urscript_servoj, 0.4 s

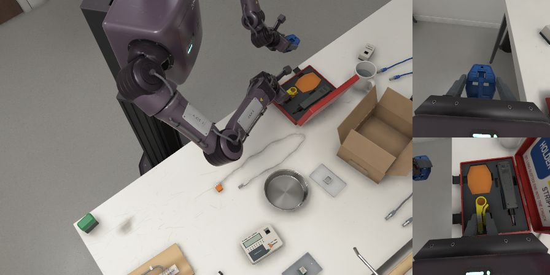R joints 47 12 -95 85 -24 -41 -104, 406 149 786, 35 42 -84, 77 -63 0, 18. L joints 28 66 -93 101 15 -69 -57, 373 429 760, 44 58 -69, 79 -61 0, 68. Torso joints 799. Base. Camera 475 -755 2151, -20 42 -88, 96 27 -9
servoj([0.8118, 0.2084, -1.6656, 1.4755, -0.4191, -0.7219, -1.8190]) # right
rq_move(213) # right
servoj([0.4896, 1.1590, -1.6246, 1.7564, 0.2645, -1.2057, -0.9929]) # left
rq_move(97) # left
set_torso([0.799])
set_base([0.000, 0.000, 0.0000])

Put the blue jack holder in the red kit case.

servoj([0.8087, 0.1931, -1.6604, 1.4494, -0.4309, -0.7118, -1.8164]) # right
rq_move(255) # right
servoj([0.4900, 1.1590, -1.6253, 1.7569, 0.2655, -1.2063, -0.9935]) # left
rq_move(120) # left
set_base([0.000, 0.000, -0.0003])
